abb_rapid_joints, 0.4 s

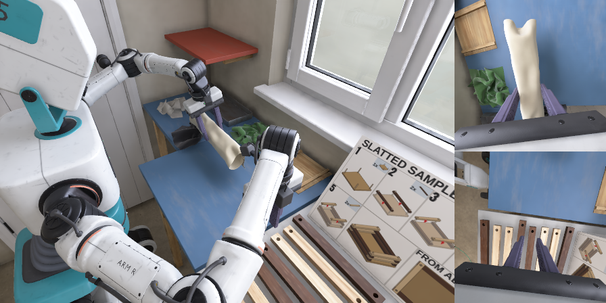R joints 109 67 -90 100 -79 106 -56, 429 -371 898, 0 0 -100, 100 1 0, 32. L joints 106 21 -90 89 -87 91 -22, 516 65 889, 22 0 -98, -98 0 -22, 54. Torso joints 200. Base. Camera 147 -648 1452, 40 66 -63, 85 -52 -1
T_ROB_R: MoveAbsJ [109.3,67.2,-90.0,100.3,-79.1,106.0,-55.9], vmax, fine, tool0;
T_ROB_R: g_MoveTo 32.1;
T_ROB_L: MoveAbsJ [106.1,21.4,-90.2,89.5,-86.6,91.2,-22.0], vmax, fine, tool0;
T_ROB_L: g_MoveTo 54.2;
Set_torso [199.8];
Set_base [0.0,0.0,0.0];

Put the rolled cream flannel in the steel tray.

T_ROB_R: MoveAbsJ [109.3,67.2,-90.0,100.4,-79.1,106.0,-55.8], vmax, fine, tool0;
T_ROB_L: MoveAbsJ [106.4,33.1,-90.5,98.9,-91.2,88.9,-24.4], vmax, fine, tool0;
T_ROB_L: g_MoveTo 49.4;
Set_base [0.1,0.0,0.0];
